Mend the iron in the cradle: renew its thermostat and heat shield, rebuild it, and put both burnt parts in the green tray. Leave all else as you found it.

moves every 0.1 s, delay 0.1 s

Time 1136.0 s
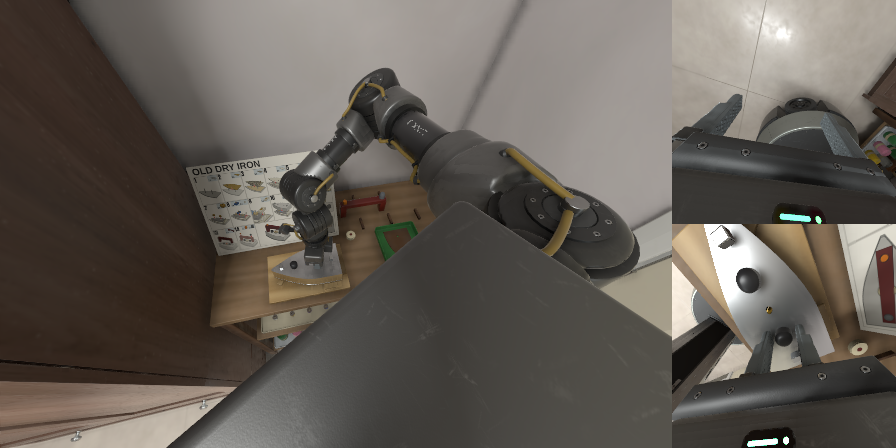C555 R487665331500600500484500599032e523563368 L431763139500600500468500595110e442644182 E460555

R500500500500436501500
R501500500500435500500e496493500
R500500500500436500500
R500500500500435500500
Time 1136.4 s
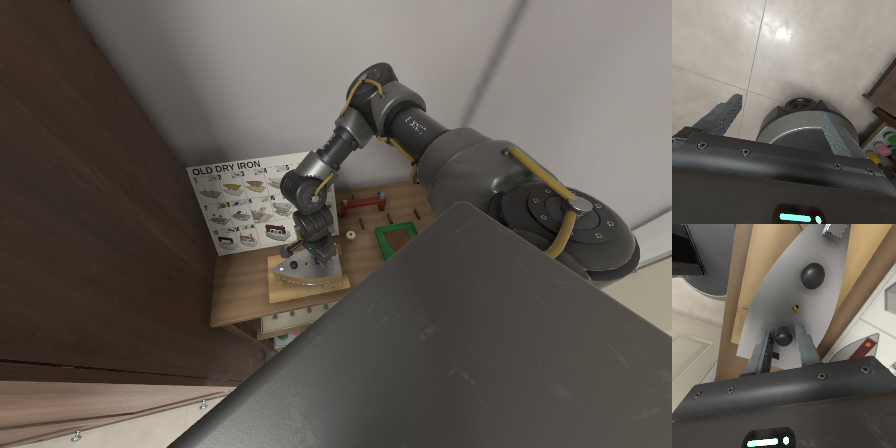C555 R487666331500600500414500551032e520560368 L431763139500600500468500595110e442644182 E460555

R500500500499436500500e495492499
R500500500500444500485
R500499500500485500500
R500499500500529500500
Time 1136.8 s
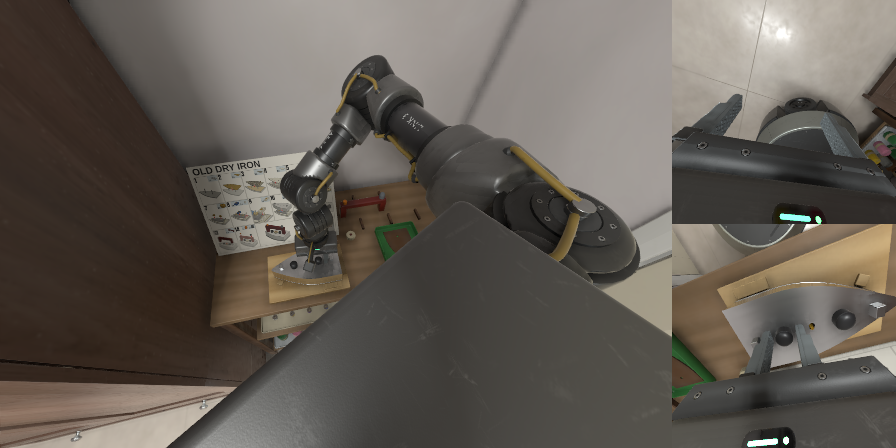C555 R487666331500600500403500475029e519558368 L431763139500600500468500595110e442644182 E460555

R500500500500557500500
R500500500500564500500e504507500
R500500500500565500500
R500500500500565500500
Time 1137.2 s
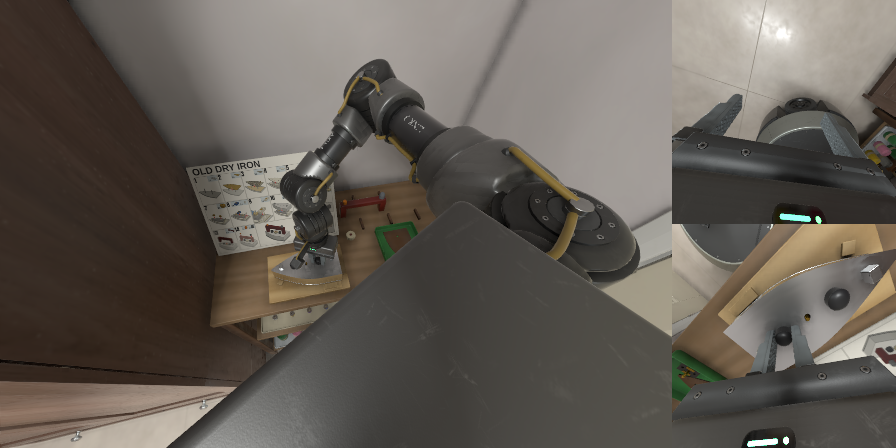C555 R487666331500600500411500546021e521561368 L431763139500600500468500595110e442644182 E460555

R500500500500564500500e504504501
R500500500500565500500
R500500500500564500500
R500500500500565500500
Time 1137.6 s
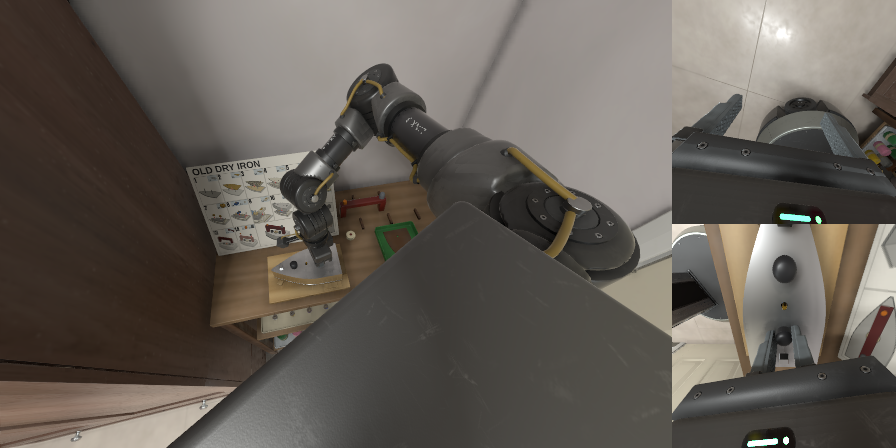C555 R487666331500600500478500598021e523563368 L431763139500600500468500595110e442644182 E460555

R500499500500565500500
R500499500500565500500e503506499
R500499500500564500500
R500499500500564500500
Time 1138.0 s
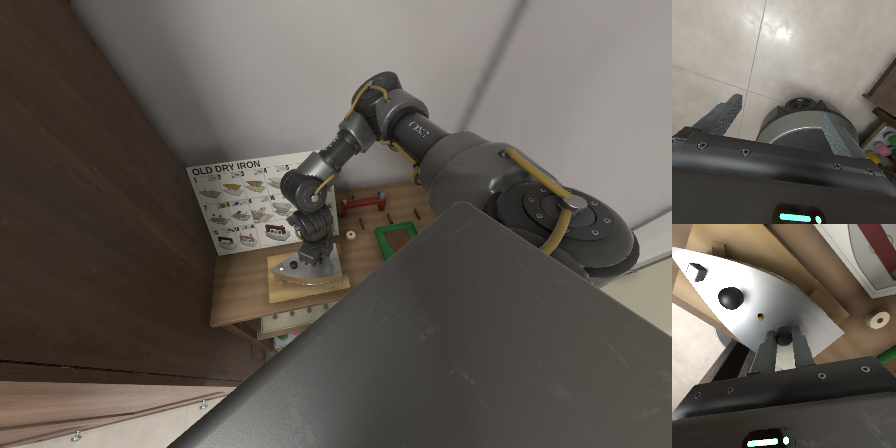C555 R487666331500600500562500579021e525566368 L431763139500600500468500595110e442644182 E460555

R500499501500564500500e503503500
R500499501500564500500
R500499501500564500500
R500499501500565499500
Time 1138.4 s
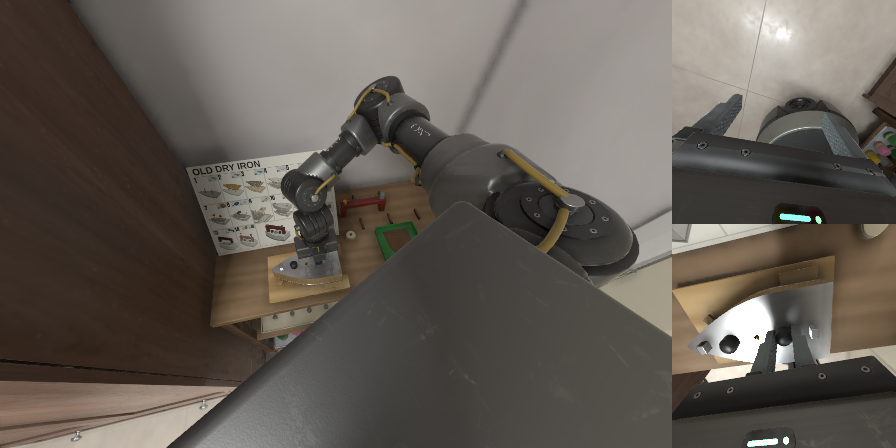C555 R487666331500600500600500504021e527568369 L432763139500600500468500595110e442644182 E460555

R500499501500565499500
R500500500500480500500e499497501
hold
hold
